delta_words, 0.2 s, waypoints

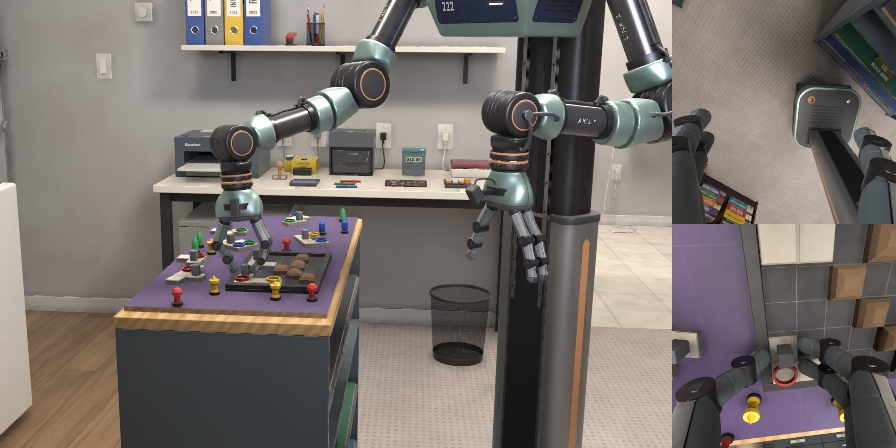R -173 417 1551, 8 100 -5, 99 -9 -9, 25, tips 0 -22 145, 12 21 147, -12 20 147. L 270 336 1284, 0 100 0, -53 0 85, 126, tips 0 75 145, 12 -74 147, -12 -74 147. Base. Camera 464, 0 21 98, 100 -1 0

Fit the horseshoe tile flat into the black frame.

R right 1 up 3 away 1 open 1t500500500i500501500m500500500 L right 0 tipaway 0 B500500500
